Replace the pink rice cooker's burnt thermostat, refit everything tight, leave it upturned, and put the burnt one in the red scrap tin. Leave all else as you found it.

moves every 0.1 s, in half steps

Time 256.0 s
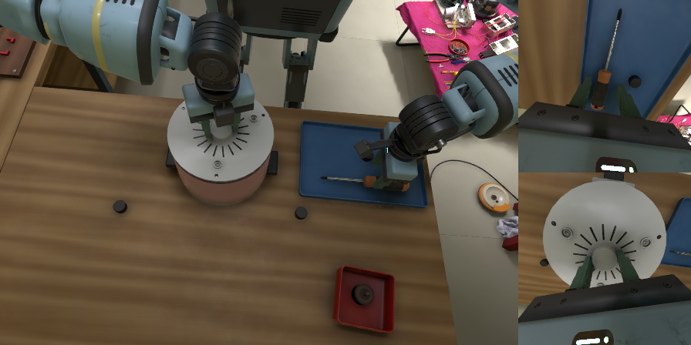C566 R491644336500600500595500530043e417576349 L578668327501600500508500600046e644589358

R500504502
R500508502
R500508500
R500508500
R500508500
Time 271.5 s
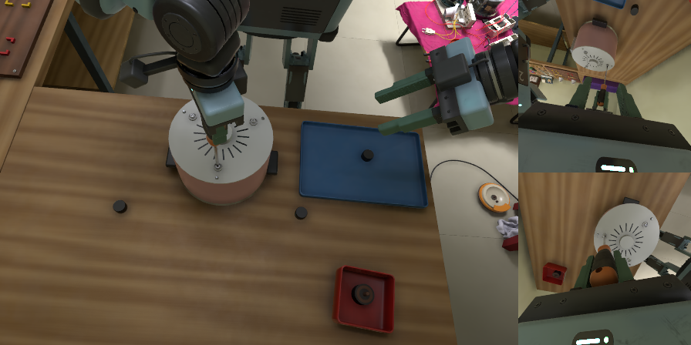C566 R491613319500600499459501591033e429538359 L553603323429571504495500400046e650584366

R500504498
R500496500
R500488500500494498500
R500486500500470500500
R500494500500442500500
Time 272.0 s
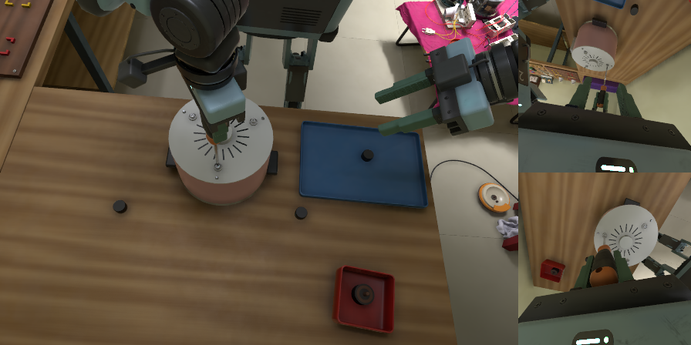C566 R491611319500600499450501587033e428538359 L553603323429571504495500400046e650584366

R500500500500416500500
R498500500500398500500
R498500500500392500500
R498500500500392500500
R500500500500392500500e493522490
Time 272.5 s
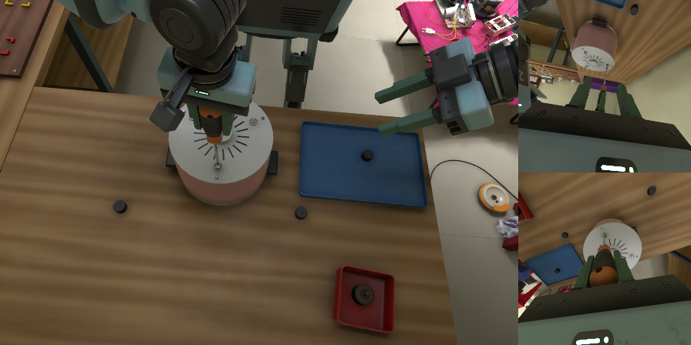C566 R490611319500600499401500511033e424546356 L553603323430571504495500400046e650584366

R500500500500392500500
R500500500500390500500
R498500500500392500500e492522492
R498500500500392500500
R500500500500392500500
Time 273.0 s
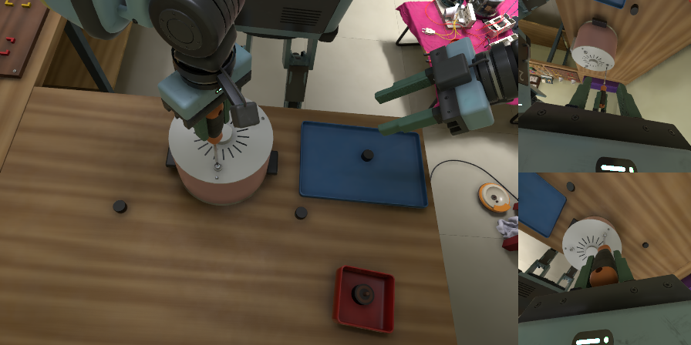C566 R490611319500600500440500420033e422552353 L553603323429571504495500400046e650584366

R500502500500390500500e498520492
R500500498500392500500
R500498498500390500500
R500500498500390500500e496518494
R500502500500392500500
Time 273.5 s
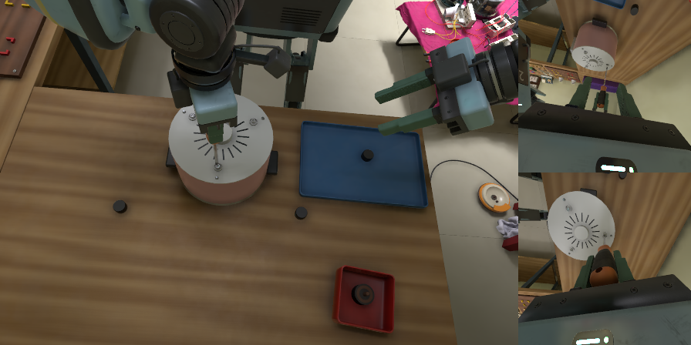C566 R490611318500600500539500408033e421558351 L553603323430571504495500400046e650583366

R502500500500392500500
R502502500500390500500
R500498498500392500500e498514496
R500500500500392500500
R502500502500394500500
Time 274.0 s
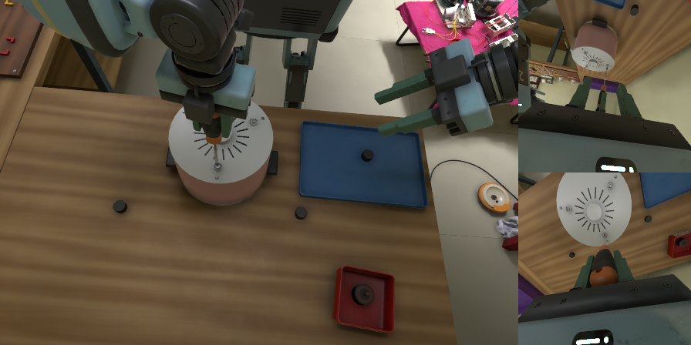C566 R490611318500600500599500487033e420564350 L553603323430571504495500400046e650584366

R502498502500406500500e504508496
R500502500500426500500
R500510500500458500500
R500518500500490500500
R500512500500528500500
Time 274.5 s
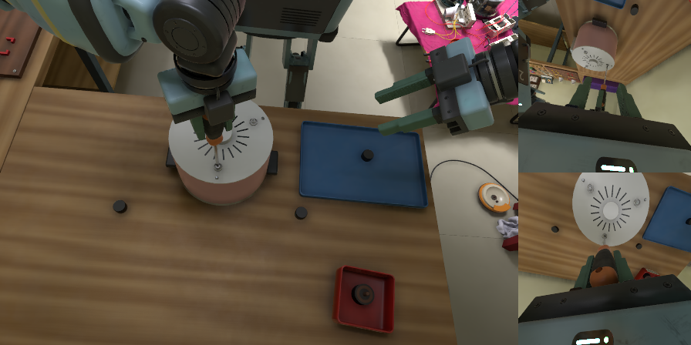C566 R490613318500600499592500540033e420566349 L553603323429571504495500400046e650584366

R500506500500560500500
R500506500500586500500e500486504
R498506498500604500500
R498506500500610500500
R498506500500610500500
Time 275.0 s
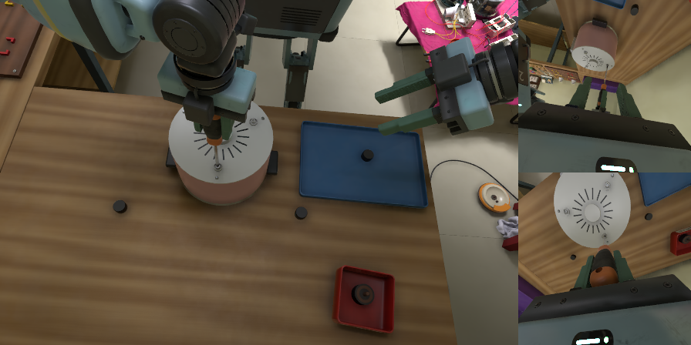C566 R490613318500600499592500462033e420563350 L553603323429571504495500400046e650584366

R498506500500610500500e500480506
R498506500502612500500
R498506500502612500500
R500506500500612500500
R500506502500612500500e506478506
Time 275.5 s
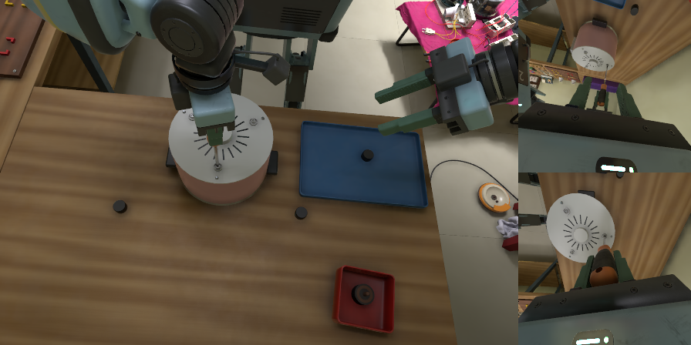C566 R490613318500600499514499401033e420559351 L553603323429571504495500400046e650584366

R500506502500610500500
R500506502502612500500
R500506500502612500500
R500506502502612500500e504478508
R500506502502612500500
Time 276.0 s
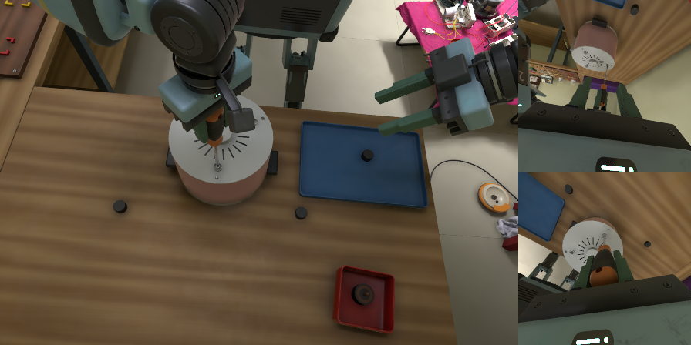C566 R490613319500600499421500438033e421553353 L553603323429571504495500400046e650584366

R502506502502610500500
R502506500502610500500e509474509
R502506500502612500500
R502506500500612500500
R502506500500612500500
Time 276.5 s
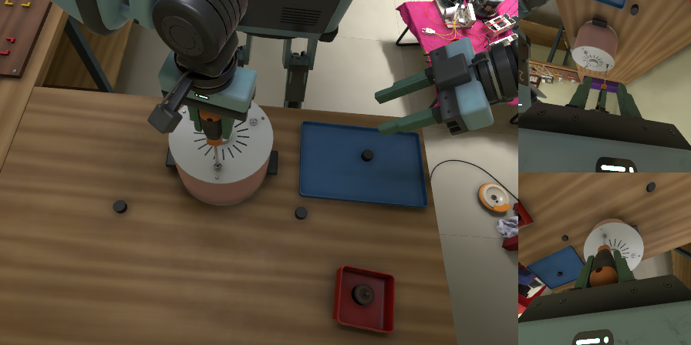C566 R490613319500600499407500537033e424546356 L553603323429571504495500400046e650584366

R502506500500610500500
R502506500500596500500e513476509
R500506500500576498500
R500506500500544498500
hold
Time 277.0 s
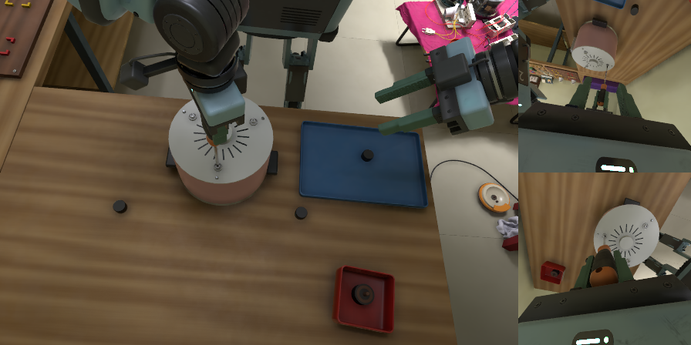C566 R490613319500600499458501591033e427541358 L553603323429571504495500400046e650584366

hold
R500496498
R500488498502496500500
R500488500500472500500
R500494502500442500500
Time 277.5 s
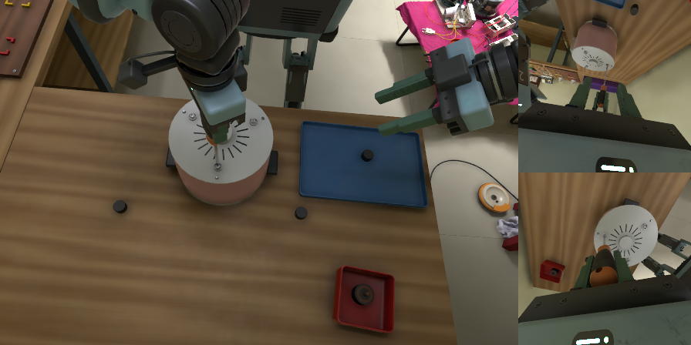C566 R491611319500600499450500587033e426541358 L553603323429571504495500400046e650584366

R500498502500414500500e490518493
R500500500500398500500
R498500500500392500500
R498502500500392500500e491524491
R500500500500392500500
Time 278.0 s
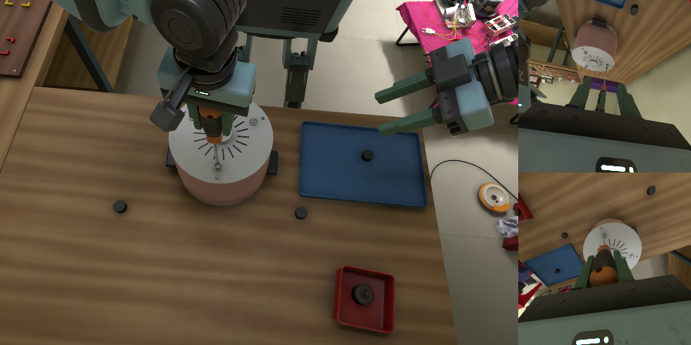C566 R490611319500600499401500512033e423547355 L553603323430571504495500400046e650584366

R500500500500390500500
R500500498500390500500
R498500498500392500500e496520492
R498500500500392500500
R500500500500390500500
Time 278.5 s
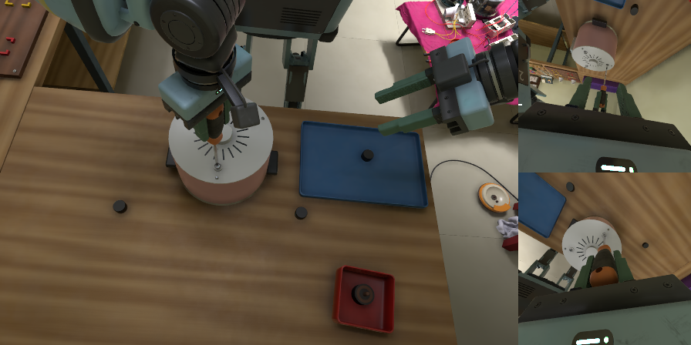C566 R490611319500600499440499420033e421554353 L553603323429571504495500400046e650584366

R500500500500390500500e494520494
R500500498500392500500
R500500500500390500500
R500500500500390500500e498516494
R500500498500392500500
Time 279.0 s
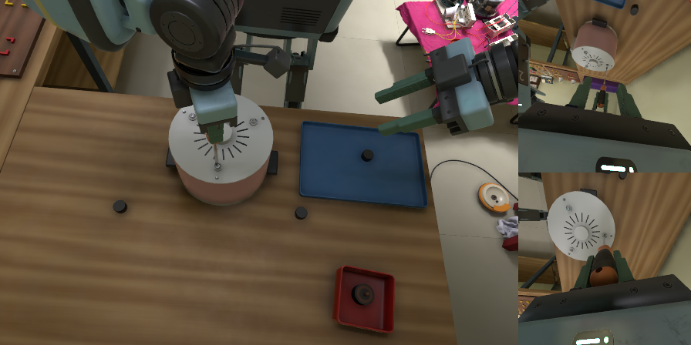C566 R490611318500600499539499408033e420560351 L553603323430571504495500400046e650584366

R502500498500392500500
R500502500500390500500e502516494
R502500500500392500500
R502498500500390500500
R502498500500394500500
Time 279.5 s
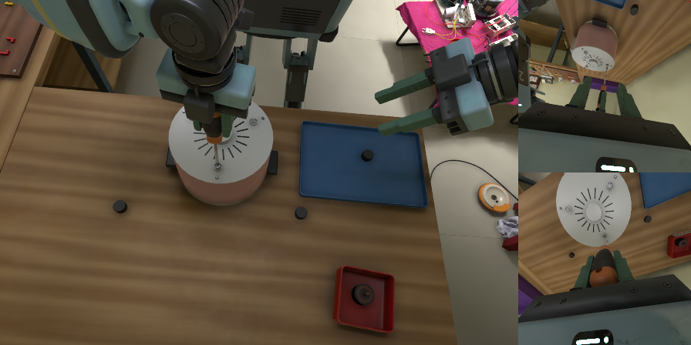C566 R490611318500600500599500487033e420565349 L553603323429571504495500400046e650584366

R500500500500408500500e504508496
R500502500500426500500
R500510502500458500500
R500516502500490500500
R500514500500528500500
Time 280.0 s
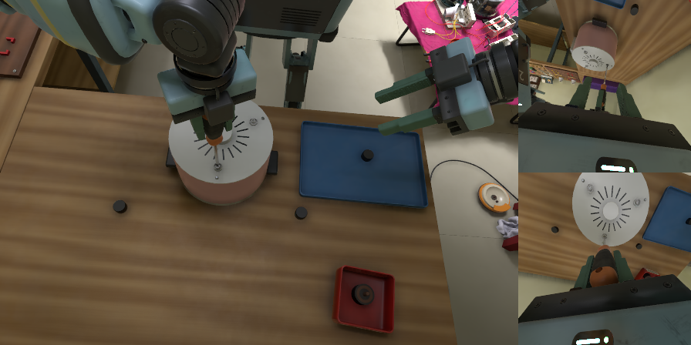C566 R490613318500600500592500540033e420567349 L553603323429571504495500400046e650584366

R500506498500560500500
R500506498500586500500
R498506498500602500500e496484506
R498506500500608500500
R498506500500612502500
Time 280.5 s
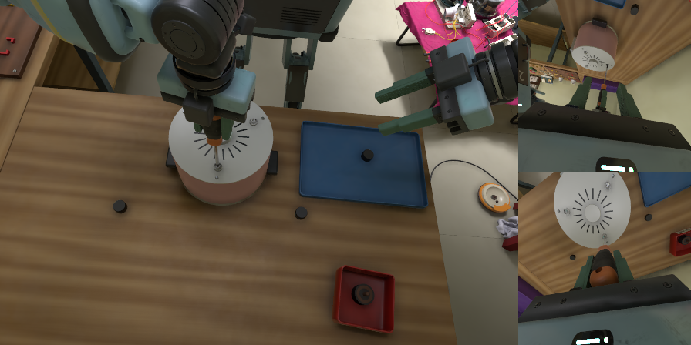C566 R490613318501600500593499462033e420564350 L553603323429571504495500400046e650584366

R498506500500612502500
R498506500500612500500e500480506
R498506500500612500500
R498506500502612500500
R498506502502610502500
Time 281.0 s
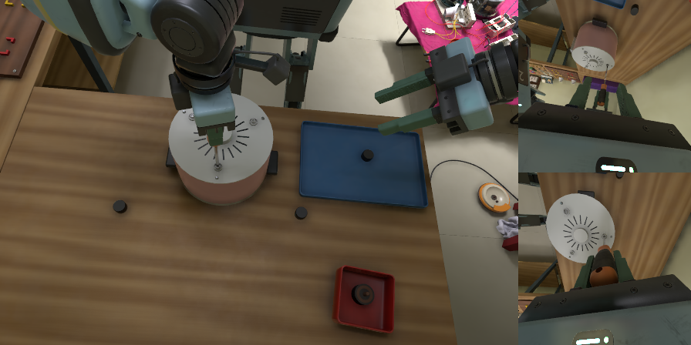C566 R490613318501600499514499401033e420560351 L553603323429571504495500400046e650584366

R500506502502612502500e504480506
R500506502502612502500
R500506502502610500500
R500506502502612500500e504478508
R500506502502612500500
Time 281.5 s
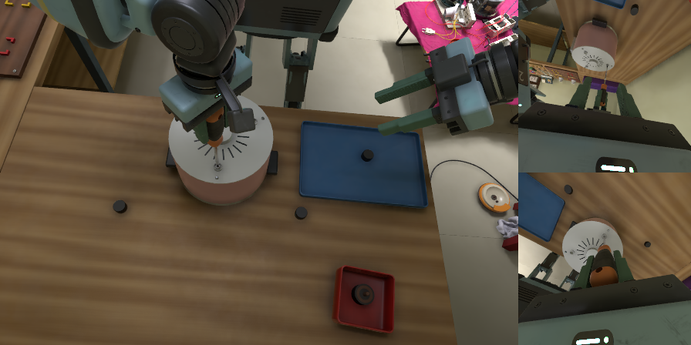C566 R490613318500600499421500439033e421554353 L552603323429571504495500400046e650584366

R500506502502610500500
R500506502502610500500
R502506502502612500500e508476508
R502506502502612500500
R502506500502610500500
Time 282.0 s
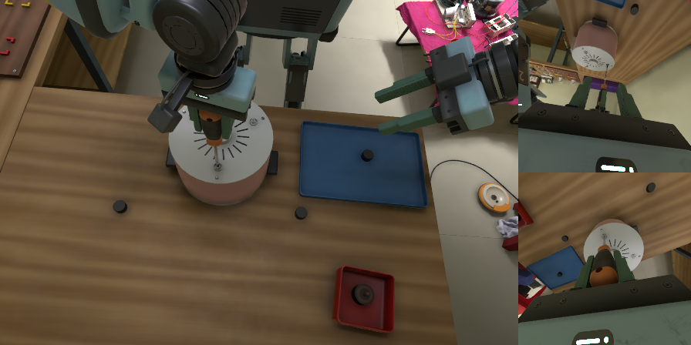C566 R490613319500600499407500537033e423548355 L552603323429571504495500400046e650584366

R502506500502608498500
R502506500500596498500e511476509
R502506500500576498500
R502506500500544498500
hold
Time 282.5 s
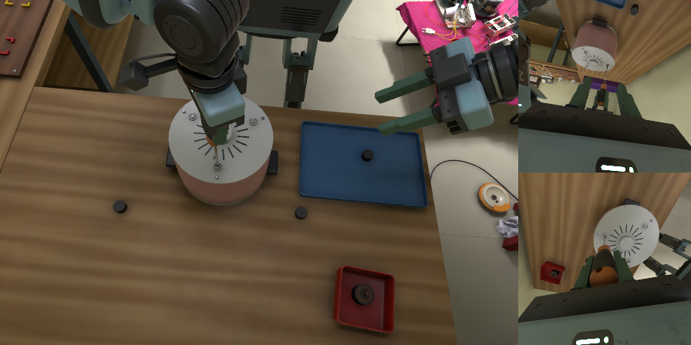C566 R490613319500600499457501590033e426543357 L553603323429571504495500400046e650584366

hold
R502496500
R502488500502496498500
R500486500500472500500
R498494500500442500500
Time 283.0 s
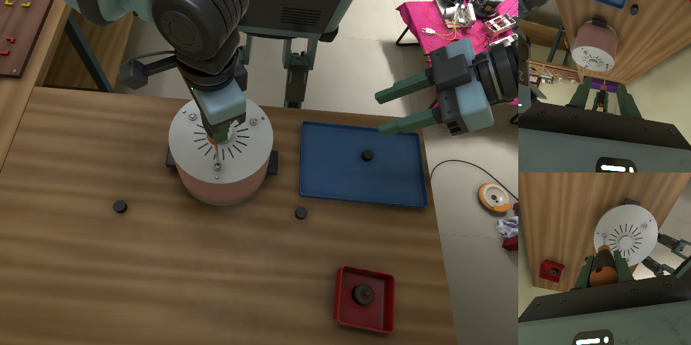C566 R491611319500600499450501587033e425543357 L553603323429571504495500400046e650584366

R498500500500416500500
R500502500500400500500e493522490
R500500500500392500500
R500498500500392500500
R498498500500390500500
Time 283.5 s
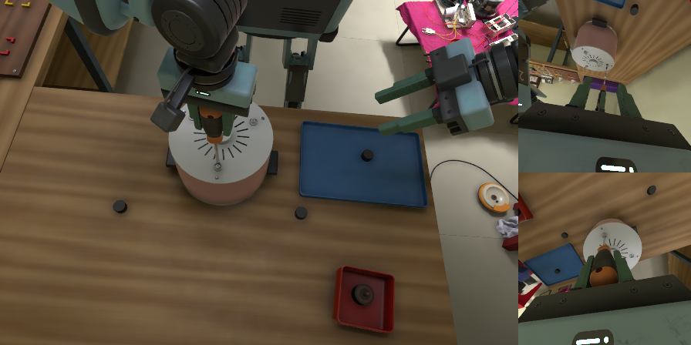C566 R490611319500600499401500512033e423550354 L553603323429571504495500400046e650584366

R498502500500390500500e492522492
R498502500500392500500
R500500500500390500500
R500500498500392500500e494520494
R500500498500392500500
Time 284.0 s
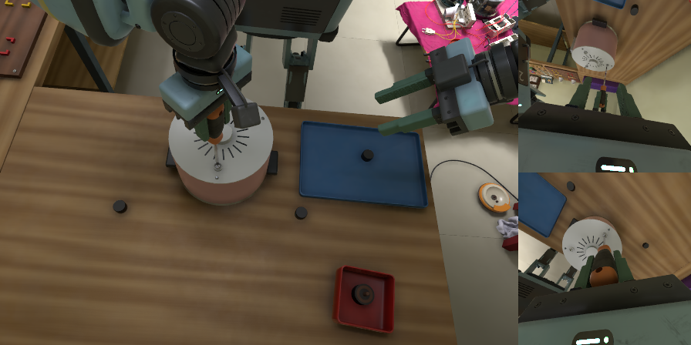C566 R490611319500600499440500420033e421556352 L553603323430571504495500400046e650584366

R500500500500392500500
R500500500500390500500e498518494
R500500500500390500500
R500500498500392500500
R500500498500390500500e500512496
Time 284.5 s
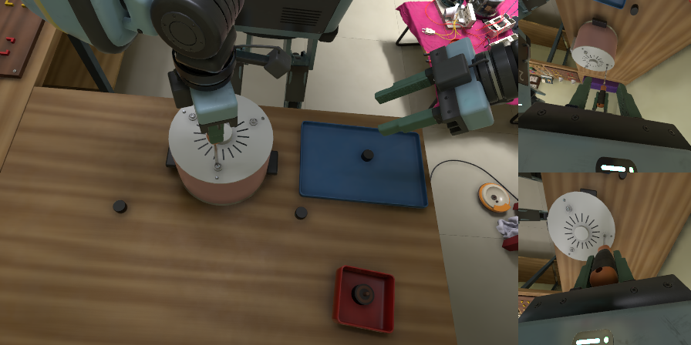C566 R490612318500600499539500408033e420562350 L553603323429571504495500400046e650584366

R500500500500392500500
R502500500500390500500
R502500500500390500500
R502500500500390500500e500514496
R500500500500394500500
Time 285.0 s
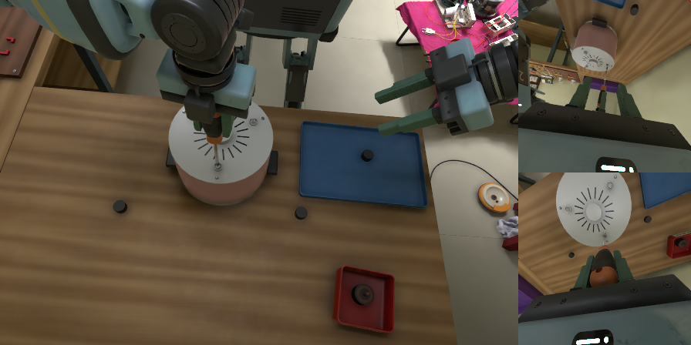C566 R490612318500600499599500487033e421566349 L553603323430571504495500400046e650584366

R500500500500408500500
R502500500500428500500
R500510500500458500500
R500516500500490500500
R500512500500528500500e498496502
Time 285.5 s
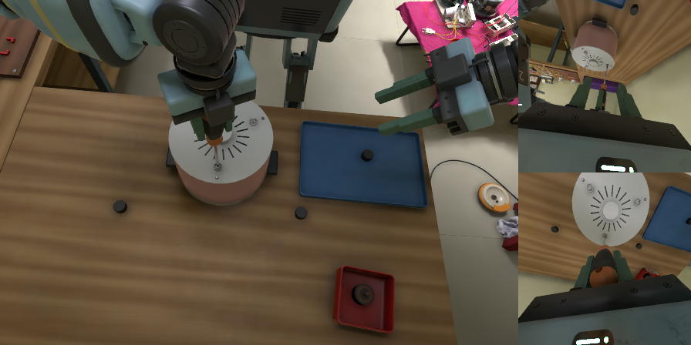C566 R490613318500600500592500540033e420569348 L553603323429571504495500400046e650584366

R500506500500560500500e498486504
R500506500500586500500
R498506500500602500500
R498506500500608500500
R498506500502610500500
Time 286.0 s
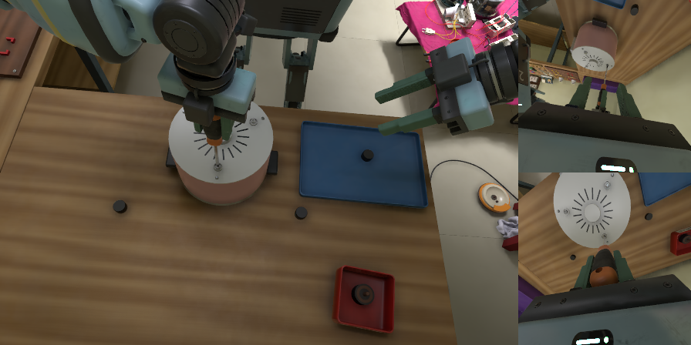C566 R490613318500600499592500462033e420566349 L553603323429571504495500400046e650584366

R498506500502610500500e500486504
R498506500500612500500
R498506502500612500500
R500506502502612500500e502484504
R500506500502610500500
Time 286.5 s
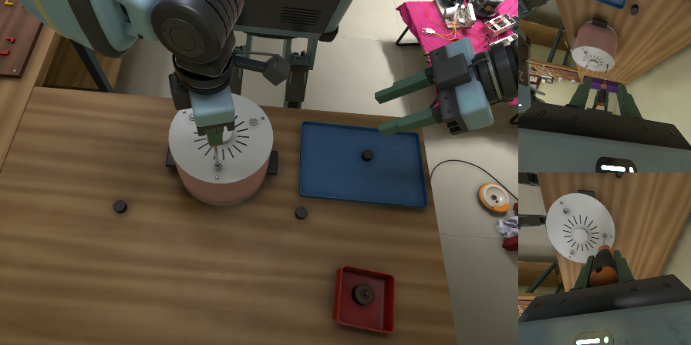C566 R490613318500600499513499401033e420562351 L553603323429571504495500400046e650584366

R500506502502610500500
R500506502500612500500e502480506
R500506502500610500500
R500506502502610500500
R502506500502612500500e506480506
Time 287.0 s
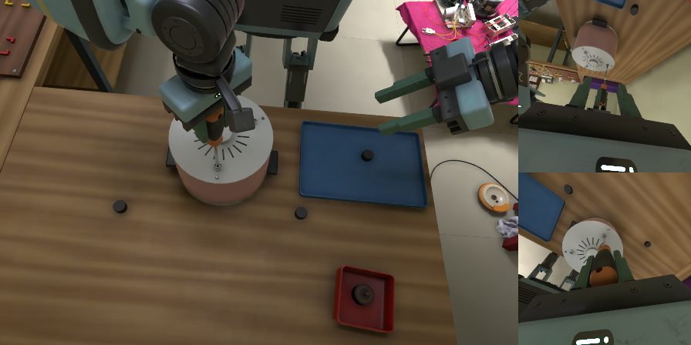C566 R490613319500600499421500438033e421557352 L553603323430571504495500400046e650583367

R502506500502610500500
R502506502500610500500
R502506502500610500500e508476507
R500506500502610500500
R500506500502612498500
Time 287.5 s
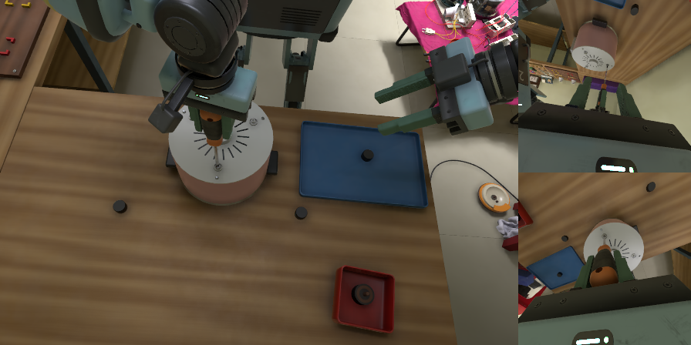C566 R490613319500600499407500537033e423550354 L553603323429571504495500400046e650584366

R502506500500608500500
R502506500500594500500e512476507
R502506498500574500500
R500506498500542500500
R500506500500514498500
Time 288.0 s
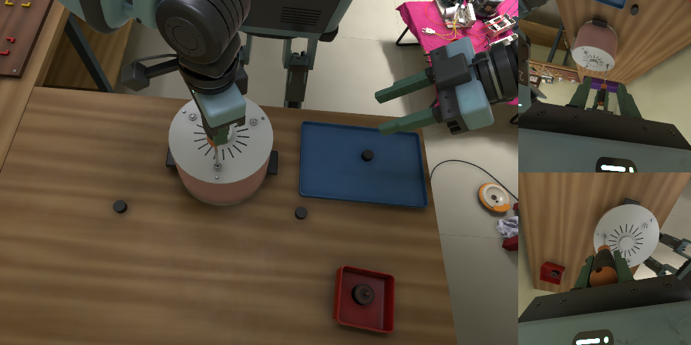C566 R491613319499600499458500591033e425545356 L553603323429571504495500400046e650584366

hold
hold
R500496498
R500488500502496500500
R500488500500470500500
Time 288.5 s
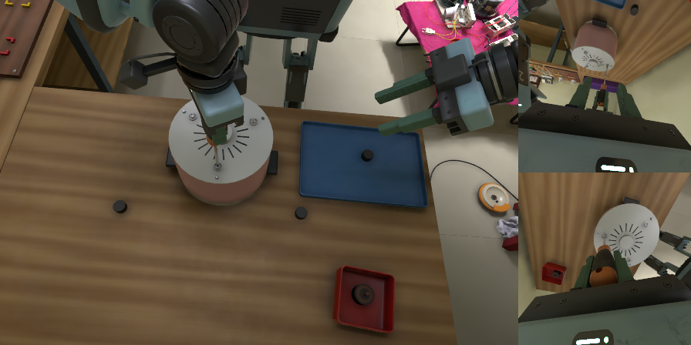C566 R490612319500600500458500591033e425545356 L553603323429571504495500400046e650584366

R500494500500440500500
R500498500500416500500
R500500500500400500500e492520492
R498500500500392500500
R498500500500390500500
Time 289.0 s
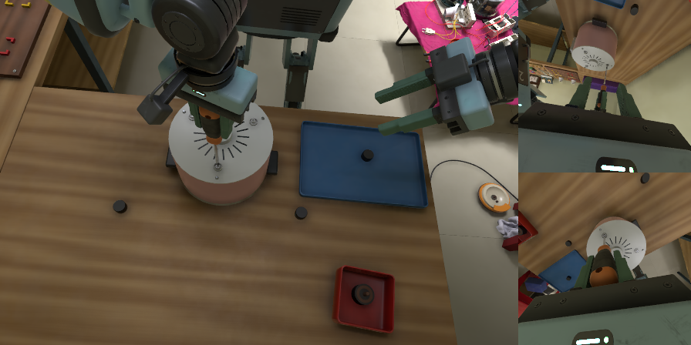C566 R490612319500600500405500532033e423550354 L553603323429571504495500400046e650583366

R498500500500390500500
R500500500500392500500e496518494
R500500500500392500500
R500500500500390500500
R500498500500390498500e494520494
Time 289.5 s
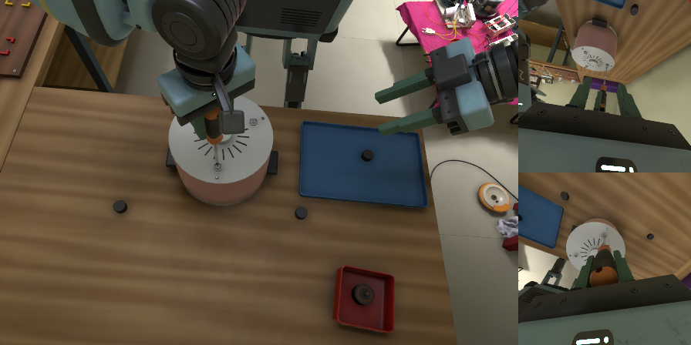C566 R490612319500600500425500434033e421556352 L553603323429571504495500400046e650584366

R498502500500392500500
R500500498500392500500
R500502498500390500500e498516494
R500500498500392500500
R500500500500390500500
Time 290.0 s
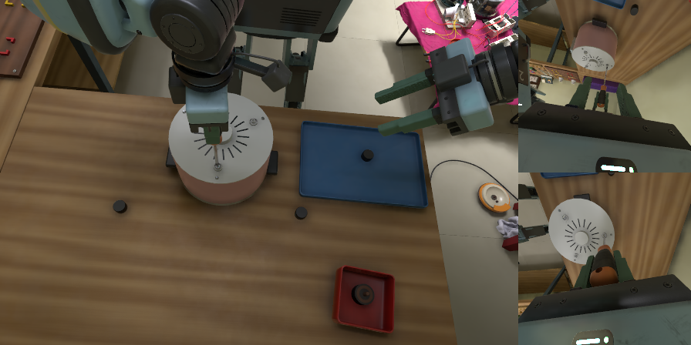C566 R490612318500600500519500402033e420561350 L553603323429571504495500400046e650584366

R500500500500390500500
R500500500500392500500e500514496
R502500500500392500500
R502500500500392500500
R502500500500390500500e502512496
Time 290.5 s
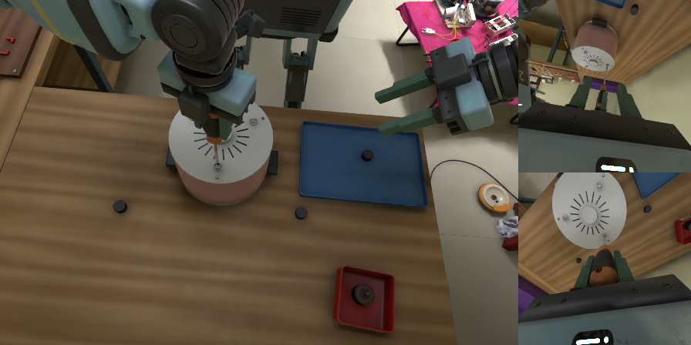C566 R490612318500600500594500467033e420566349 L553603323429571504495500400046e650584366

R502500500500394500500
R500500500500406500500
R500502500500426500500
R500508500500458500500
R500516500500490500500
